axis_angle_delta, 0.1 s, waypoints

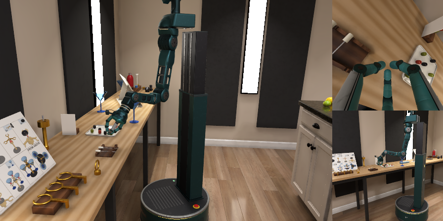R 506 147 78, 48 -32 -82, -35 -93 15, 13, tips 0 -15 152, 13 7 152, -13 7 152. Base. Camera 775 1612 593, -38 -89 -25, -92 39 1

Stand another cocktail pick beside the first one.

position: 2.6 8.0 -1.4; rotation: -0.44 0.10 0.89 13.0; gripper: 1.2; thumb: 0.0 0.0 0.0; index: 0.0 0.0 0.0; middle: 0.0 0.0 0.0
